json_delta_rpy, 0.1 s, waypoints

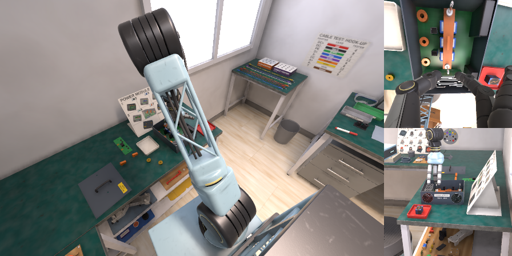R 651 -145 125, 2 -8 -100, 22 -97 8, 31, tips 0 -28 176, 30 124 157, 0 26 179, -30 125 157. Camera 6 159 862, 57 -38 -73, -55 -84 0

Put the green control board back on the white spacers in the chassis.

{"arm": {"position": {"x": 0.9, "y": 3.3, "z": 10.9}, "rotation": {"roll": 0.1, "pitch": 0.4, "yaw": -0.7}, "thumb": {"thumb_x": 0.0, "thumb_y": -0.2, "thumb_z": 0.0}, "index": {"index_x": 0.0, "index_y": 0.1, "index_z": -0.1}, "middle": {"middle_x": 0.0, "middle_y": 0.3, "middle_z": -0.1}, "ring": {"ring_x": 0.0, "ring_y": -0.6, "ring_z": 0.6}}}
